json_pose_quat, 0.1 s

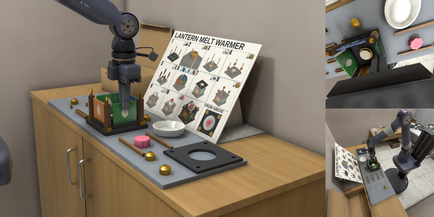R 486 -83 91, -1 0 -100, -1 -100 0, 3. Base. Camera -37 -1075 414, 53 80 -29, 84 -55 1
{"arm": {"position": [0.486, -0.083, 0.091], "rotation": [0.001, -1.000, 0.003, 0.003], "gripper": 0.003}, "base": [0.000, 0.000, 0.000]}

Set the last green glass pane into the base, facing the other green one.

{"arm": {"position": [0.486, -0.083, 0.090], "rotation": [0.001, -1.000, -0.001, 0.003], "gripper": 0.018}}
